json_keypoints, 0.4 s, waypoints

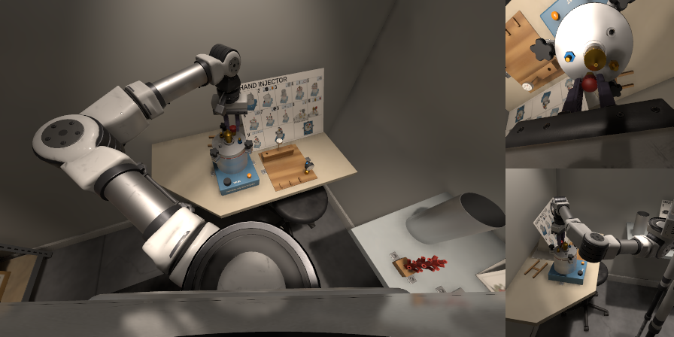R 725 64 202, -1 0 -100, -1 100 0, 24. Base. Head -1 55. Camera 241 -1 625, 57 -1 -82, -2 -100 0
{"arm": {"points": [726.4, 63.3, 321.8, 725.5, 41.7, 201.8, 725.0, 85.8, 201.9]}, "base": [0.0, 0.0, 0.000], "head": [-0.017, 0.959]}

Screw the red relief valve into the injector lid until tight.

{"arm": {"points": [728.2, 63.0, 321.9, 724.1, 54.0, 201.9, 732.2, 72.6, 201.9]}, "base": [0.0, 0.2, 0.000], "head": [-0.018, 0.959]}
